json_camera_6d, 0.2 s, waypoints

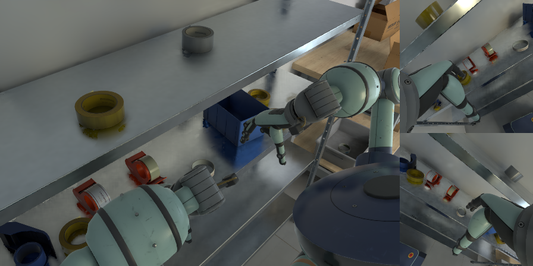R 160 40 894, -3 77 63, -71 -46 53, 96, tips 15 -12 123, 23 106 124, 6 106 125, -10 40 66. L -68 192 768, -4 78 63, 72 46 -53, 72, tips 15 12 123, 15 -106 124, 6 -44 75, -10 -40 67. Camera 887, 3 -78 -63
{"right": {"position": [0.160, 0.040, 0.894], "rotation": [-0.701, 0.433, -0.567, -0.713, -0.461, 0.529], "gripper": 0.096, "thumb": [0.015, -0.012, 0.123], "index": [0.023, 0.106, 0.124], "middle": [0.006, 0.106, 0.125], "ring": [-0.010, 0.040, 0.066]}, "left": {"position": [-0.068, 0.192, 0.768], "rotation": [0.696, -0.427, 0.577, 0.717, 0.458, -0.525], "gripper": 0.072, "thumb": [0.015, 0.012, 0.123], "index": [0.015, -0.106, 0.124], "middle": [0.006, -0.044, 0.075], "ring": [-0.010, -0.040, 0.067]}}

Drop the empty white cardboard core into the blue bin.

{"right": {"position": [0.160, 0.056, 0.906], "rotation": [-0.700, 0.432, -0.568, -0.713, -0.461, 0.528], "gripper": 0.096, "thumb": [0.015, -0.012, 0.123], "index": [0.023, 0.106, 0.124], "middle": [0.005, 0.106, 0.125], "ring": [-0.010, 0.039, 0.067]}, "left": {"position": [-0.068, 0.208, 0.781], "rotation": [0.696, -0.428, 0.576, 0.717, 0.459, -0.525], "gripper": 0.072, "thumb": [0.015, 0.012, 0.123], "index": [0.015, -0.106, 0.124], "middle": [0.006, -0.044, 0.075], "ring": [-0.010, -0.040, 0.067]}}
